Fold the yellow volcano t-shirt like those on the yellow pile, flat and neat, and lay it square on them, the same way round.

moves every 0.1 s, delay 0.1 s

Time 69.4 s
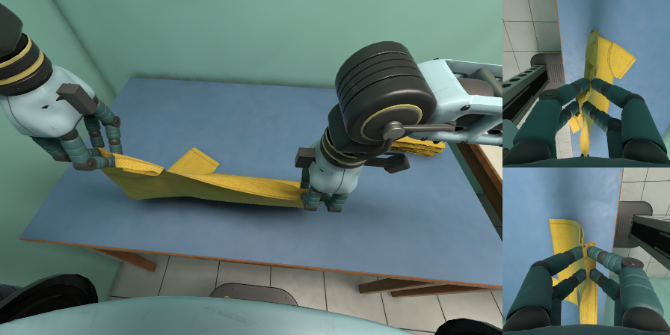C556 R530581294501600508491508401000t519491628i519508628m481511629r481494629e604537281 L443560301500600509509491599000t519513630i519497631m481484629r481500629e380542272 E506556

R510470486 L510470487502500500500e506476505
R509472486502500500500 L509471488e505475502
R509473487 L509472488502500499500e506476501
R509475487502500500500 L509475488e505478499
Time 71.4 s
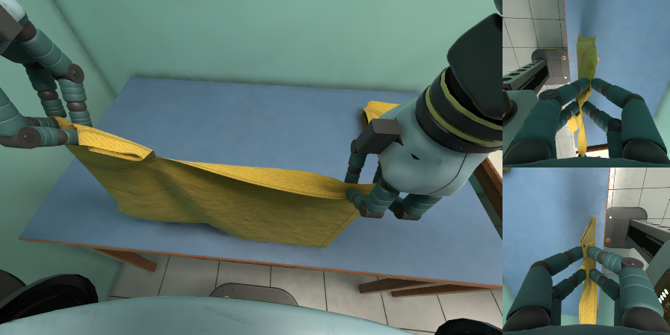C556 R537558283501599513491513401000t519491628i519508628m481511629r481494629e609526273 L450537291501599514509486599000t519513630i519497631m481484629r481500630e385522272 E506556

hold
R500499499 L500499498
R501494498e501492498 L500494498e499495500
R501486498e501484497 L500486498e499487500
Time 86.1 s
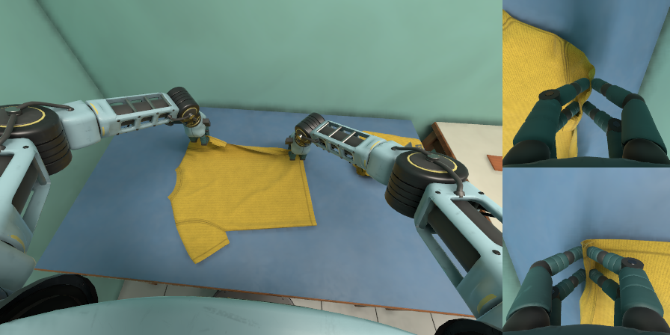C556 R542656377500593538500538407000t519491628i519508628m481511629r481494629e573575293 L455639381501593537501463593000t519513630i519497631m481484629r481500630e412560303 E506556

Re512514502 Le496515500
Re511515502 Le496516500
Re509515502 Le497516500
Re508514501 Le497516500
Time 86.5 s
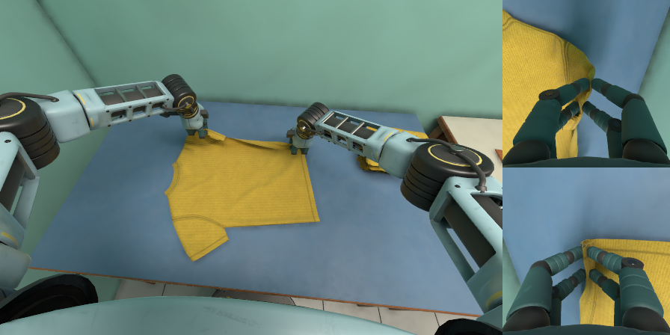C556 R542647377500593538500538407000t519491628i519508628m481511629r481494629e577570293 L455631381501593537501463593000t519513630i519497631m481484629r481500630e410556302 E506556

Re506513501 Le498515500
R501499498e505511501 L500500498e499513500
R501500498e503510501 Le500511501
Re501508501 Le501508501
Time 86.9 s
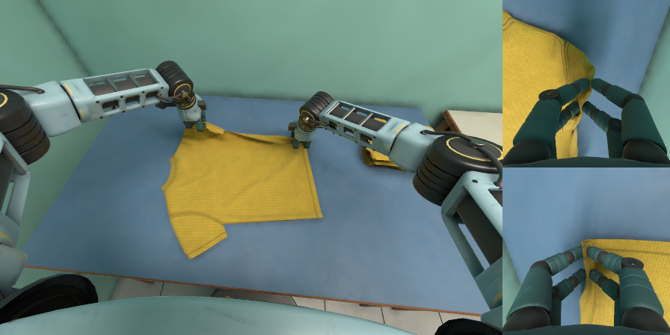C556 R542640377500593538500538407000t519491628i519508628m481511629r481494629e580567293 L455623381501593537501463593000t519513630i519497631m481484629r481500630e408553302 E506556

hold
hold
R500500499
hold
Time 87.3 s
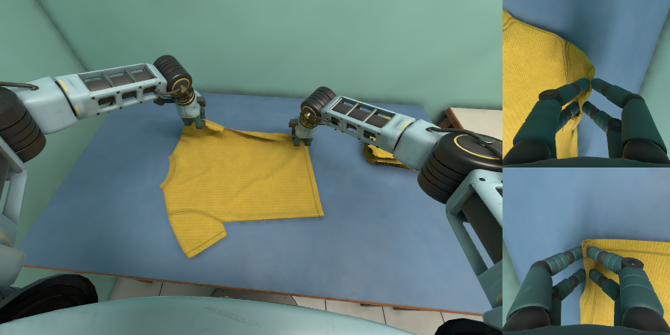C556 R542638377500593537500537407000t519491628i519508628m481511629r481494629e581566293 L455621381501593537501463593000t519513630i519497631m481484629r481500630e408552302 E506556

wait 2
R500499498 L501498497
R500498498499500500500 L501497495499499501500
R501497497498499500500 L501496493
R501496497 L500496491498499500500
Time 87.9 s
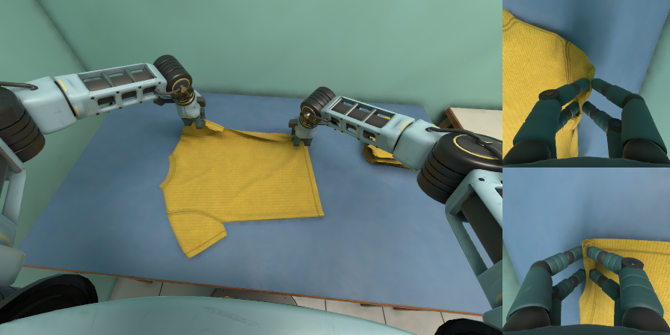C556 R542638377500593537500537407000t519491628i519508628m481511629r481494629e580565293 L455621380500593537500463593000t519513630i519497631m481484629r481500630e408551302 E506556

R501496497498498500500 L500495490498499500500
R500496497498499500500 L500495488497498500500
R500496496497498500500 L501496486497498500500
R500496496497498500500 L502497485496498500500
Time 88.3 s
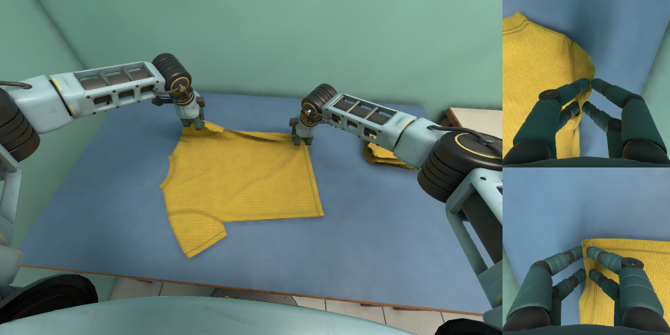C556 R542637376499594534501534406000t519491628i519508628m481511629r481494629e580565294 L455619377499594534498466594000t519513630i519497631m481484629r481500630e406551301 E506556

R500496496496498500500 L501497483496498500500
R500497495496498500500 L501498482496498500500
R500498495495498500500 L501499480496498500500
R500499494495499500500 L501501478495499500500
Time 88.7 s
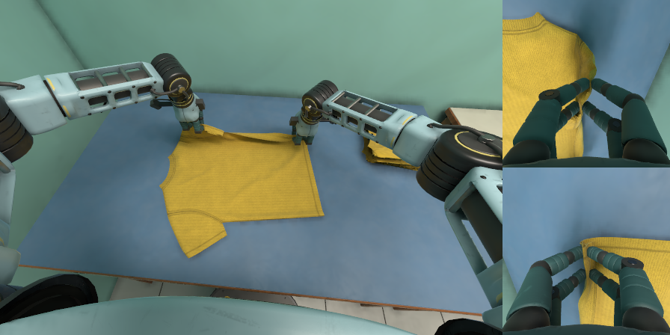C556 R542636375499596530504530405000t519491628i519508628m481511629r481494629e580564294 L455619371499595530496470595000t519513630i519497631m481484629r481500630e404550300 E506556

R500499494495499500500 L502503476494499500500
R500500493495500499500 L501506474493499500500
R501500493494500499500 L502509472493500500500t500470481
R501501492494500499500 L502512472493500500500
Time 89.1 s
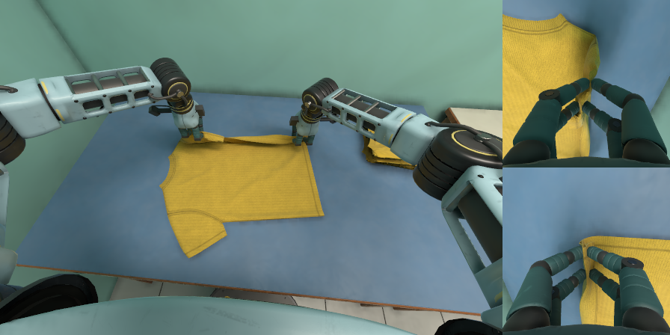C556 R542636374499597525504525403000t519491628i519508628m481511629r481494629e579564294 L456620365499597524495476597000t519513630i519497631m481484629r481500630e403550299 E506556

R501501493494500500500 L501513473493500500500
R500502493494500500500 L501514476493500500500
R500502494495500500500 L501514478493500500500
R501503495496500500500 L501515480494500500500
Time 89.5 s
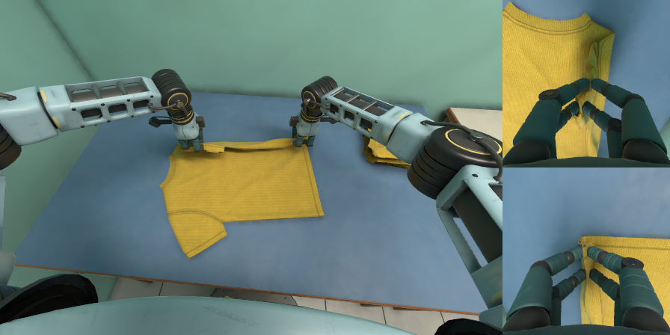C556 R542637371499599517504517402000t519491628i519508628m481511629r481494629e576565295 L456625356499599516495484599000t519513630i519497631m481484629r481500630e401552297 E506556

R501503496497500500500 L501516482495500500500
R501503496497500500500 L501516483496500500500
R500503496497500500500 L501516485496500499500
R501503496497500500500 L501516487496500499500
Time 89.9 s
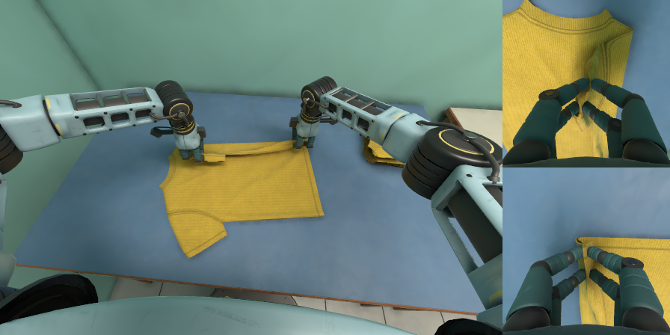C556 R542638370499599513504513401000t519491628i519508628m481511629r481494629e574565295 L456631350499599511495489599000t519513630i519497631m481484629r481500629e400554297 E506556

R501503496497500500500 L501516489
R501503497 L501515490497500500500
R500502497498500500500 L501514491
R500502498 L500513492498500500500
